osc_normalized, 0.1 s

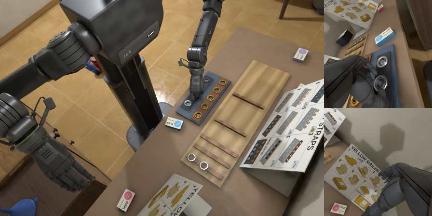R 329 -411 1195, 0 0 -100, 100 0 0, 81, tips 13 -10 103, 18 89 104, 3 90 105, -11 90 102, -24 88 86. L 249 121 806, 0 0 -100, -57 82 0, 20, tips 13 -17 91, 14 -62 92, 5 -37 61, -8 -33 54, -18 -33 49. Base. Camera 653 -321 1690, -46 28 -84, 72 67 -17

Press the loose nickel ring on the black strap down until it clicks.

[0.000, 0.000, 0.000, 0.000, 0.000, 0.000, -1.00, 0.000, 0.000, 0.000, 0.000, 0.000, 0.000, 0.000, 0.000, 0.000, 0.000, 0.000, 0.000, 0.000, 0.000, 0.000, 0.000, 0.000, 0.000, 0.000, 0.000, 0.000, 0.50, 0.000, 0.000, 0.000, 0.000, 0.000, 0.000, 0.000, 0.000, 0.000, 0.000, 0.000, 0.000, -0.001, 0.001, 0.008, 0.000, 0.000, 0.000]
